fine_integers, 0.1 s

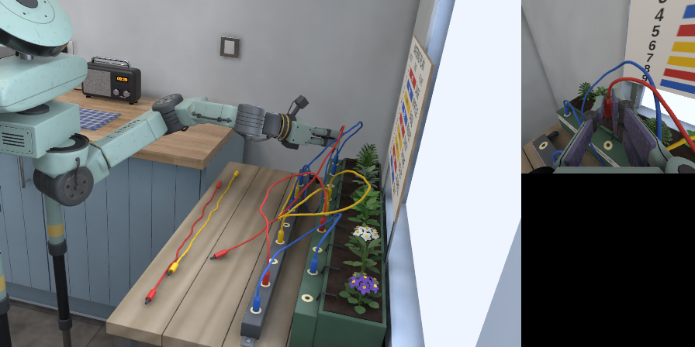R 885 178 226, 83 51 -22, 53 -85 0, 11. Base. Camera 849 -1045 628, -11 91 -40, 98 16 10
88490,17806,22630,-21372,-6138,-17029,1146,0,0,0

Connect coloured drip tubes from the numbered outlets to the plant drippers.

89686,18325,20230,-21732,-6106,-16645,43,-2,6,0
